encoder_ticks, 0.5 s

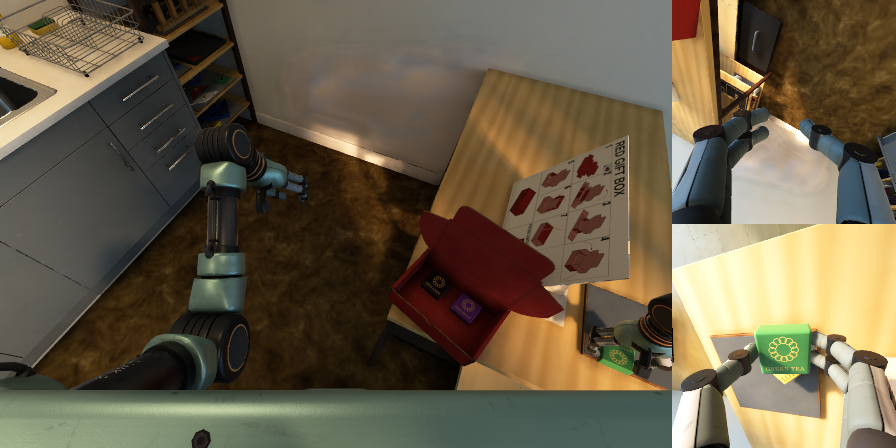R joints -45 79 93 61 -54 -44, 244 -616 886, -11 -21 -97, 52 82 -24, 53, tips 0 -35 145, 12 35 147, -12 35 146. L joints 22 -9 96 11 -100 -88, 576 105 1030, 28 -34 -90, 11 94 -32, 33, tips 0 26 145, 12 -24 147, -12 -25 147. Torso joints 858. Base. Head 0 57. Camera 123 -3 1606, 54 0 -84, 0 -100 0
1533,2944,3107,2745,1439,1547,53,0,-35,145,12,35,147,-12,35,146,2294,1945,3135,2177,916,1046,33,0,26,145,12,-24,147,-12,-25,147,858,0,0,2048,2048,2699

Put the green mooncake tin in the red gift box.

1515,2826,3424,2446,1197,1893,39,0,-23,143,12,26,145,-12,26,145,2294,1945,3134,2177,916,1046,34,0,26,145,12,-25,147,-12,-24,147,858,0,0,2048,2047,2699
